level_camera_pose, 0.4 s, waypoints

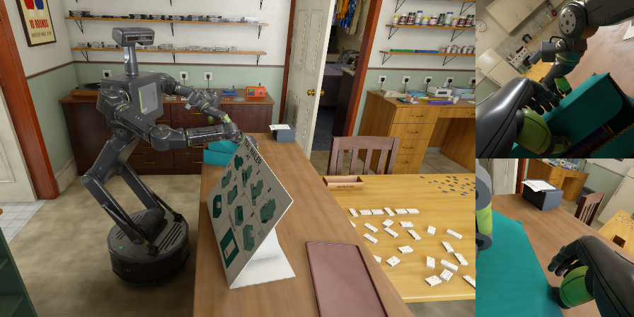R 63 616 1323, -2 93 37, 86 -17 47, 21, tips 15 29 125, 21 65 125, 4 65 125, -13 65 122, -28 67 109. L -65 529 1357, 30 94 -14, -85 33 41, 49, tips 16 -14 125, 21 -78 125, 4 -77 125, -13 -78 122, -27 -81 109. Base. Camera 1538, 1 44 90, 100 -3 0
R516654581498593537586483547021t500500500i500500500m500500500r500500500l500500500 L484632589530594486415533541049t500500500i500500500m500500500r500500500l500500500 B500500500

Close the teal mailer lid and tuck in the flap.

R515655581498593537586482547022t501500500 L481638590532593484416536540037t499495499m500499500r500503500l500503500
